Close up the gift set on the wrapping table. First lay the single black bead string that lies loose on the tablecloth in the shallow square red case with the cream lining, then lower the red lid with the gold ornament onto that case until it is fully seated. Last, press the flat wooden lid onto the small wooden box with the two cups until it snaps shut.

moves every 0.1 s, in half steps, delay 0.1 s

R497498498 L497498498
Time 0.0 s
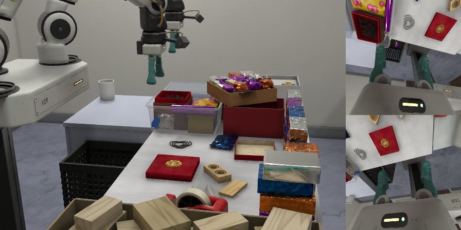C518 R487573541500600500478500402072e424483512 L500569629500600500478500402072e437479600

R497502498 L498502499
R498514499e502518501 L498514499e502518501
R498532499e500536500 L498530499e500534500
R498548499e502548501 L497546498e500548500
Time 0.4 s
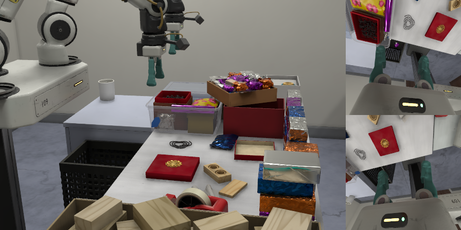C518 R487575541500600500478500402072e425484512 L500571629500600500478500402072e437480600

R497554498e504548500 L497554498e503548502
R497550498e504546500 L497550498e503546502
R497546498e502544501 L498544499e502544501
R498540499e500542500 L498538499e500542500
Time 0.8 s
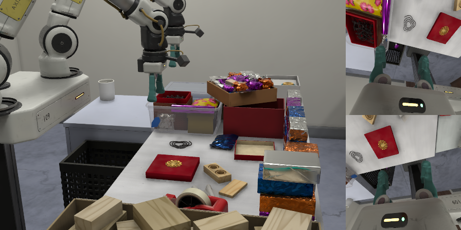C518 R487586541500600500478500402072e425493512 L500582629500600500478500402072e438490600

R497540498e500544500 L497538498e500544500
R498540499e500544500 L497540498e500544500
R498540499e500544500 L497540498e500544500
R498530499e497542498 L498532499e497542498
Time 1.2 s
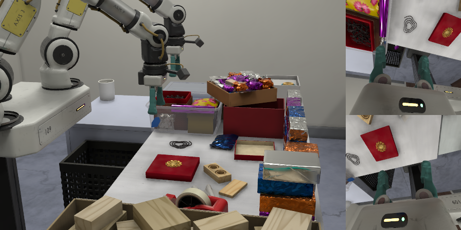C518 R487595541500600500478500402072e425502512 L500590628500600500478500402072e437499600

R497516498e494528499 Le497528498
hold
hold
L497500498
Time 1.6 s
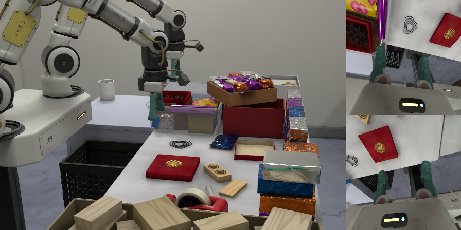C518 R487598541500600500478500402072e424508512 L500593629500600500478500402072e437504600

hold
hold
L499514495500498500500
L501534491500496500500
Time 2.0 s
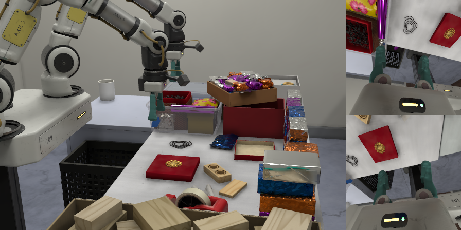C518 R487598541500600500478500402072e424508512 L500594628500600500478500402072e437504600

L504562484500494500500
L506584478501492498500
L506600473501490498500
L506604473501488498500
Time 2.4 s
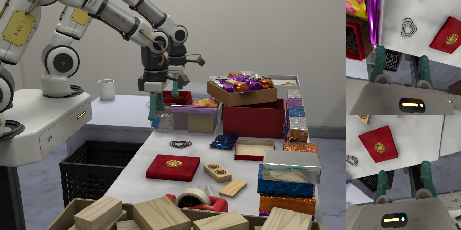C518 R487598541500600500478500402072e424508512 L502608625500600500483500401072e442507601

L506602473500488500500
L507596476501488498500
L505574480501492498500
L502554485501494498500
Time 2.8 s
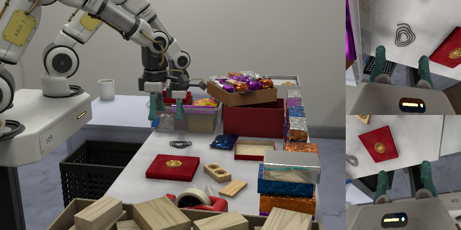C518 R487598541500600500478500402072e424508512 L503628621499600500491500400072e454515603

L501526491
L498510496
hold
hold
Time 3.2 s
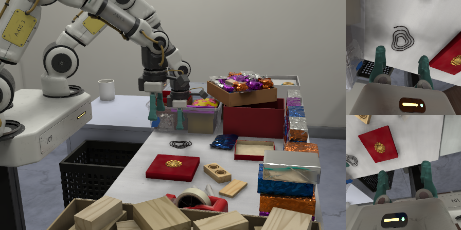C518 R487598541500600500478500402072e424508512 L504634619500600501493501400072e458519603

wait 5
L497496498
hold
hold
hold
L498516499
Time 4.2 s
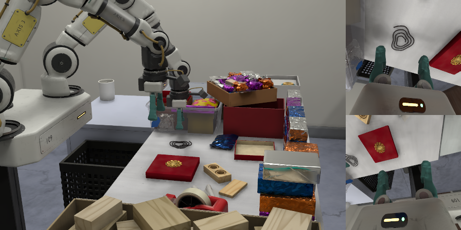C518 R487598541500600500478500402072e424508512 L503634619500600501493501400072e458519603

L498534499498500499500
L498552499
L498562499
L498560499500500500500
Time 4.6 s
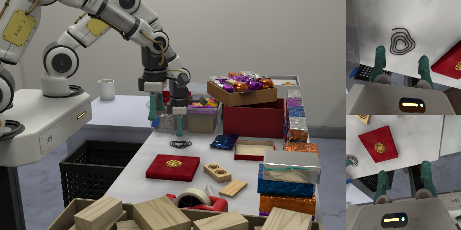C518 R487598541500600500478500402072e424508512 L503642619500600500493500400072e461523605

L498550499
L498536499
L498524499
L498510499
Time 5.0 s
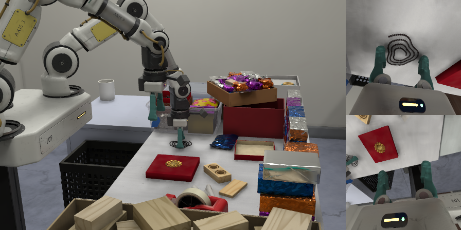C518 R487598541500600500478500402072e424508512 L503652619500600499493499400072e466531607

hold
L498500499
L498500499500500500460
L498500499500500500460
L498500499500500500460
hold
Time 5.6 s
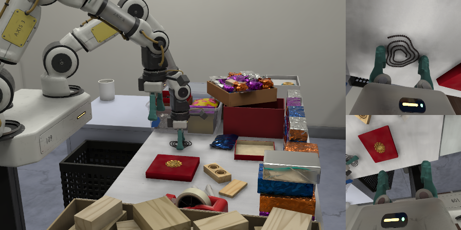C518 R487598541500600500478500402072e424508512 L503653619500600500493500400072e467532607

hold
L498502499500500500490
L498504496500500500490
L498504496500500500490
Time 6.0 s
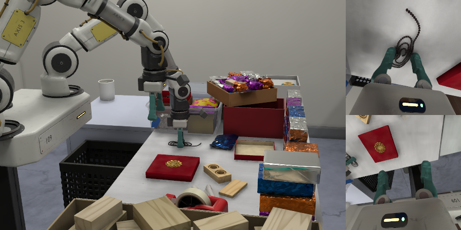C518 R487598541500600500478500402072e424508512 L503652620500600500493500400033e467532607

L498504496500500500490
L498504496500500500490
L499504495498500499490
L498504499500500500490
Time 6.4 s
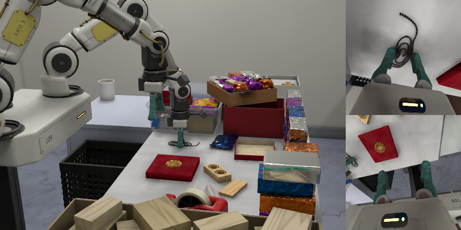C518 R487598541500600500478500402072e424508512 L503652619500600500493500400025e467532606

L498504496500500500490
L498504496500500500490
L499504495498500499490
R499498497 L497504494500500500490
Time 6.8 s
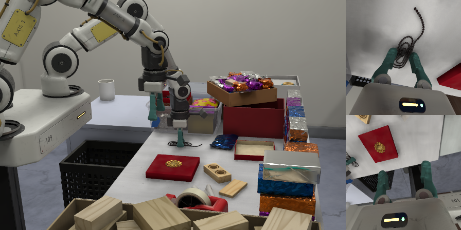C518 R487598541500600500478500402072e424508512 L503652620500600500493500400027e467532607

L499504495500500500491
L498504496500500500491
L499504495498500499491
hold
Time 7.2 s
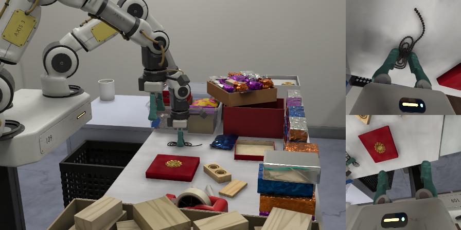C518 R487598541500600500478500402072e425508512 L503652620500600500493500400019e467532607

hold
L499504495500500500492
L499504495500500500492
L499502495500500500492
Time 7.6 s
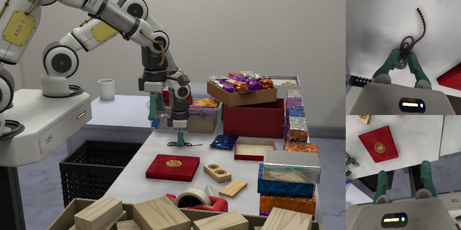C518 R487598541500600500478500402072e425508512 L503652620500600500493500400015e467532607

hold
hold
L498502499498500499494
L498502499498500499494
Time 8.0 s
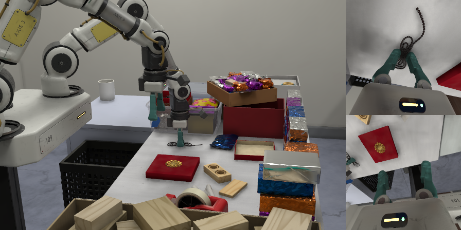C518 R487598541500600500478500402072e425508512 L503652619500600500493500400013e467532606

L498502499500500500494
hold
hold
hold
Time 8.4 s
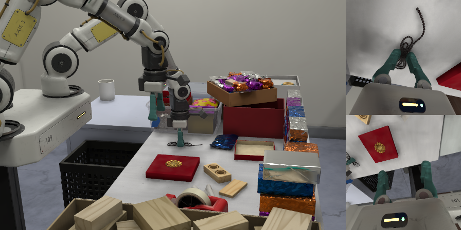C518 R487598541500600500478500402072e425508512 L503652619500600500493500400013e467532606

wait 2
L498480499
L499456497
L502432497
L507420495500496500500
L535430488501488494500
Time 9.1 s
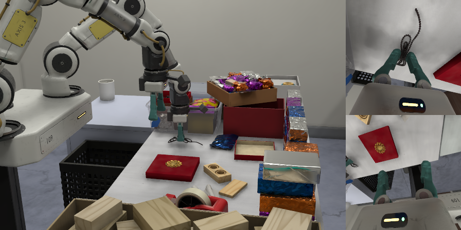C518 R487598541500600500478500402072e424508512 L504645619500600500493500400013e463526605

L563448478502480489500
L586472471502474488500
L597488468504470484500
L600498467505468482500
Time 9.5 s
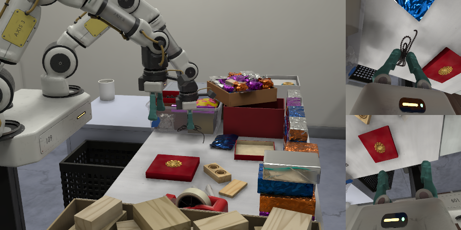C518 R487598541500600500478500402072e424508512 L515634616506600501505501400012e462523600

L598500466505468482500
L598498466505468482500
L597498468505468482500
L597498468505468482500
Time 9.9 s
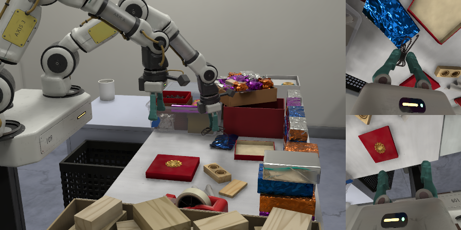C518 R487598541500600500478500402072e424508512 L535634609515599507527503404012e469531592

L599498469505470482500
L596498470505470482500
L590498471504470481500
L574498476504476484500
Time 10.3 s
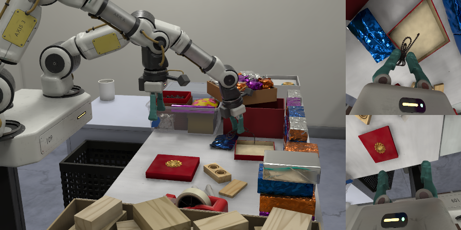C518 R487598541500600500478500402072e424508512 L555634603523596515547502412012e476545584

L551498483504484489500
L527498490502490492500
L509498496
hold
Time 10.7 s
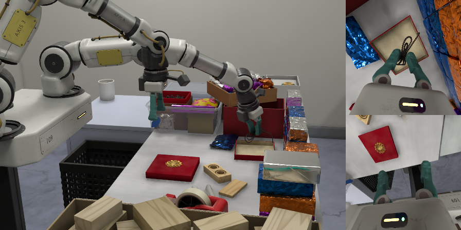C518 R487598541500600500478500402072e424508512 L567635599528594520558500418012e478558582

hold
hold
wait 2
L494512499
L491528499500498500500
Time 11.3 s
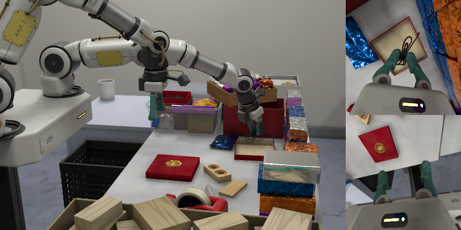C518 R487598541500600500478500402072e424508512 L567635599529594520558500418012e478558582

L491540499
L493538500
L496538500
L497532498500500500500
